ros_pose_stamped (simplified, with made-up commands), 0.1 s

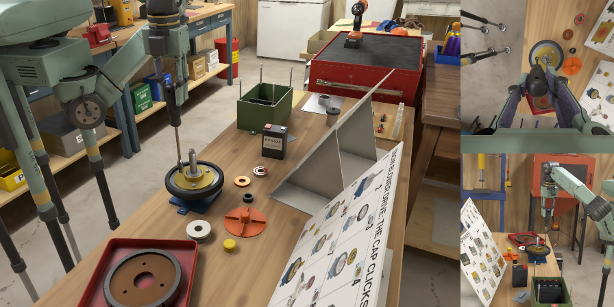R 565 -120 287, 0 0 -100, 100 -9 0, 31. Base. Camera 856 -794 570, -20 83 -53, 98 22 -2
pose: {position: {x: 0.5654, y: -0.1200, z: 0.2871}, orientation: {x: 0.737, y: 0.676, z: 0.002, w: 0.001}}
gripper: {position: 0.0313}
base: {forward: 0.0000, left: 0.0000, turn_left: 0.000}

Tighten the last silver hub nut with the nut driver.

pose: {position: {x: 0.5646, y: -0.1194, z: 0.2801}, orientation: {x: 0.697, y: 0.717, z: 0.002, w: 0.001}}
gripper: {position: 0.0220}
base: {forward: 0.0000, left: 0.0001, turn_left: 0.000}
